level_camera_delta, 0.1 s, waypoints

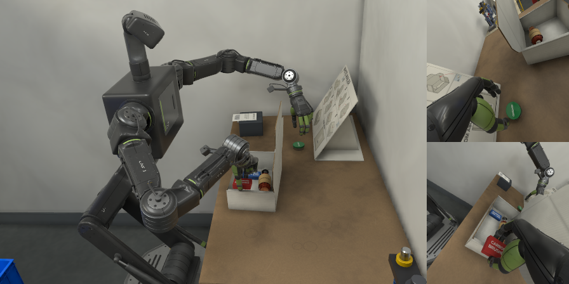R 15 759 1086, -1 100 0, 26 0 96, 35, tips 15 18 124, 24 68 125, 6 69 125, -10 42 56, -22 42 51. L 281 787 1481, 0 100 0, -29 0 96, 57, tips 15 -11 125, 23 -83 126, 6 -83 125, -10 -40 66, -21 -39 60. Base. Camera 884, -5 48 88, 99 11 0

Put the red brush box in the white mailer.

R508527555500503500486t501513498i499494499m500494498r500499501l500500500 L500500500500500500501t500500500i500500500m500500500r500500499l500500499 B499500500
